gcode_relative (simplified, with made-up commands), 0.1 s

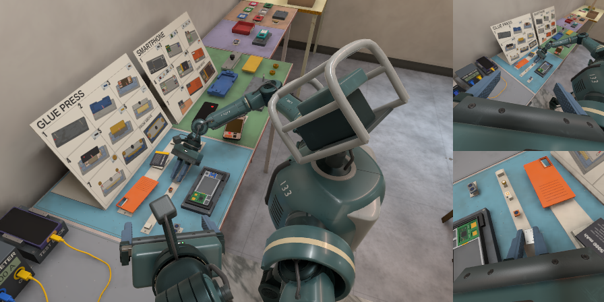R 519 -193 20, 22 68 -69, 95 -31 1, 19. L 293 314 492, 47 -72 -50, -87 -48 -12, 110. Base. Camera 138 585 932, 18 -72 -67, -96 -27 4

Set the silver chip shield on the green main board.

T1 G91 G1 X-3.6 Y1.9 Z8.0 A0.0 B0.0 C0.0 S17.1
